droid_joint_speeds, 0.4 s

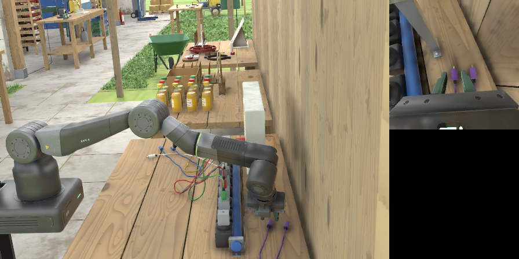R joints 13 84 16 35 82 -96, 821 -93 41, 12 56 -82, 98 -22 -1, 33. Torso joints 503. Base. Camera 742 -1509 794, -9 95 -31, 100 7 -7

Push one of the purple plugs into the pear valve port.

[0.00, 0.06, 0.03, 0.02, -0.10, -0.03, 0.70, 0.000, 0.000, 0.000, 0.000]
